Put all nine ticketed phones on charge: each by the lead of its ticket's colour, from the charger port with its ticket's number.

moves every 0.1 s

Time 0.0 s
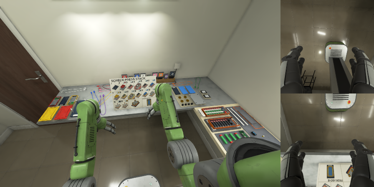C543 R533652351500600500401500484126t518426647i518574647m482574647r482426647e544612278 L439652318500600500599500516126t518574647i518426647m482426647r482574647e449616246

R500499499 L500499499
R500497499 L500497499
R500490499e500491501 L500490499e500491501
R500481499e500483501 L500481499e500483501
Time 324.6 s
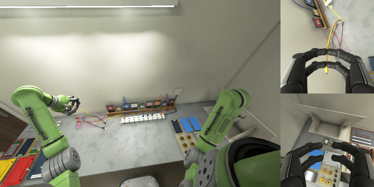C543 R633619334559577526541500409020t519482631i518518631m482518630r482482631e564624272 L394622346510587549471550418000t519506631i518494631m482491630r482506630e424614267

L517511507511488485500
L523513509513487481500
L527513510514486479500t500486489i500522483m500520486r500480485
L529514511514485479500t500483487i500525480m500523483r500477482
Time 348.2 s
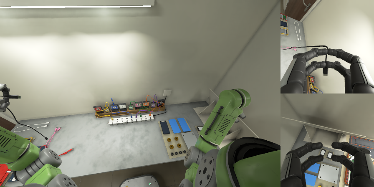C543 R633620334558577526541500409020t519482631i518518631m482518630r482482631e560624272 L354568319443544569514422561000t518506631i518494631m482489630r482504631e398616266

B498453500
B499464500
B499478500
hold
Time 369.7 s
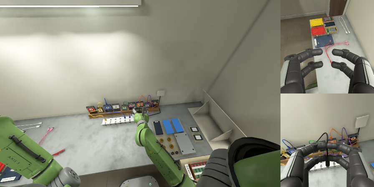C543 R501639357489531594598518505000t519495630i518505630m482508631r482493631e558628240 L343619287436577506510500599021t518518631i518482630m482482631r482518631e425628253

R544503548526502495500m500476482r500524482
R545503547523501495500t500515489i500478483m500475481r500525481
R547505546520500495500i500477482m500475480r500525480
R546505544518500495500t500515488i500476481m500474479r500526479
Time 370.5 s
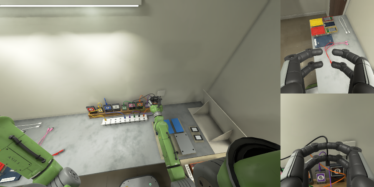C543 R529640386490491599599505510000t518495630i518505630m482508631r482493631e549644247 L343619287436577506510500599021t518518631i518482630m482482631r482518631e426628252

R515503515504499498500t500517486i500474478m500471476r500529476
R514505515t500518486i500473477m500471475r500529475
R511506515502500499500t500518485m500470474r500530474
R509507513501499499500i500472476m500470473r500530473
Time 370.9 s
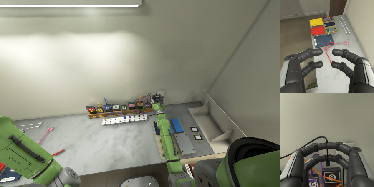C543 R533642392489488599599502511000t518495630i518505630m482508631r482493631e548650253 L343619287436577506510500599021t518518631i518482630m482482631r482518631e426628252

R508506512502499499500t501519484i500472475
R508509511501499499500m500469472r500531472
R506510510i500471474m500468471r500531471
R502513508501500499500t499520483i500471473m500468470r500532470
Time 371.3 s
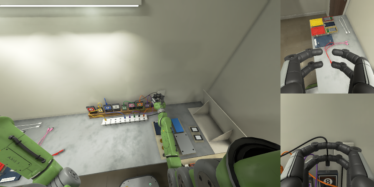C543 R536645397487487598599500513000t519495629i518505629m482508631r482493631e548650258 L343619287436577506510500599021t518518631i518482630m482482631r482518631e426628252

R501510504i500470473
R501505501i500470472m500467469r500533469
Rt500521482i500469471m500467468r500533468
Rm500466467r500534467
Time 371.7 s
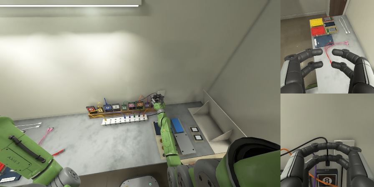C543 R536647399487486598599500513000t518495629i518505629m482508631r482493631e548650260 L343619287436577506510500599021t518518631i518482630m482482631r482518631e426628252

Rt501522481i500469470m500466466r500534466
Ri500468469
R500499499m500465465r500534465
Rt499522481
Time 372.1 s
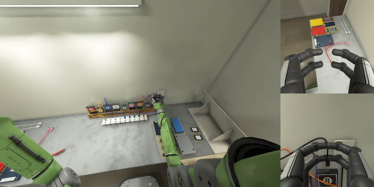C543 R536647399487486598599500513000t519496629i518505629m482508631r482493631e548650260 L343619287436577506510500599021t518518631i518482630m482482631r482518631e426628252

R500499499
hold
hold
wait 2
R500501500499500500500
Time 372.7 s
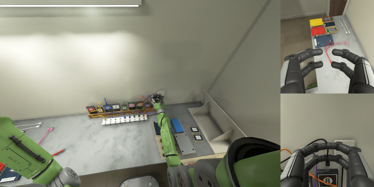C543 R536647398487486598599500513000t518496629i518505629m482508631r482493631e548650260 L343619287436577506510500599021t518518631i518482630m482482631r482518631e426628252

R500503501497500500500
R499504502496500500500
R500504502496500500500
R500504500
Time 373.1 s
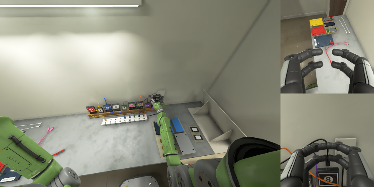C543 R535649400487490599599500513000t518496629i518505629m482508631r482493631e548650261 L343619287436577506510500599021t518518631i518482630m482482631r482518631e426628252

R501503499
R501503499
R501503499
R501504499
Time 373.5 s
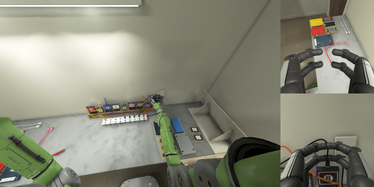C543 R535650400487491599599500513000t518496629i518505629m482508631r482493631e548650261 L343619287436577506510500599021t518518631i518482630m482482631r482518631e426628252

R501505498
R502507498
R502509498
R502512498
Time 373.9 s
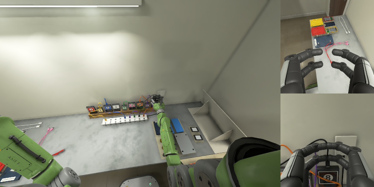C543 R535651400487491599599500513000t518496629i518505629m482508631r482493631e548650262 L343619287436577506510500599021t518518631i518482630m482482631r482518631e426628253

R502513498
hold
hold
hold
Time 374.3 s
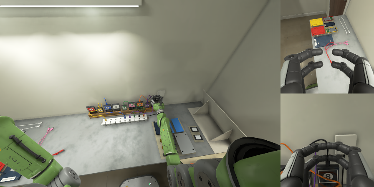C543 R535652400487490599599500513000t518496629i518505629m482508631r482493631e548650262 L343619287436577507510500599021t518518631i518482630m482482631r482518631e426628253

R502507498
R502504498
R501502499
R501499499
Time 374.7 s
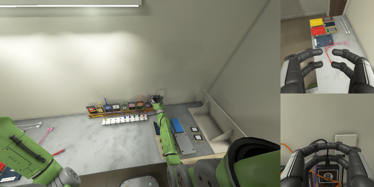C543 R535652400487491599599500513000t518496629i518505629m482508631r482493631e548650261 L343619287436577506510500599021t518518631i518482630m482482631r482518631e426628252

R501497498
R501496498
hold
hold
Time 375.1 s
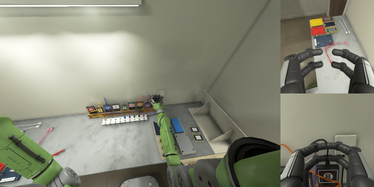C543 R535651399487491599599500513000t518496629i518505629m482508631r482493631e548650260 L343619287436577506510500599021t518518631i518482630m482482631r482518631e426628252

hold
hold
hold
hold
hold
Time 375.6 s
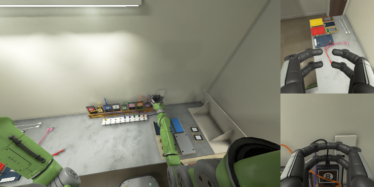C543 R535651399487491599599500513000t518496629i518505629m482508631r482493631e548650260 L343619287436577506510500599021t518518631i518482630m482482631r482518631e426628252

hold
hold
R501501499 L501503499497504499500t500501500i500499500m500499500r500501500
R501503499t501521481i500469470m500466466r500534466 L501508500493507498500
Rt501515487i500476479m500473476r500527476 L501514502488512497500
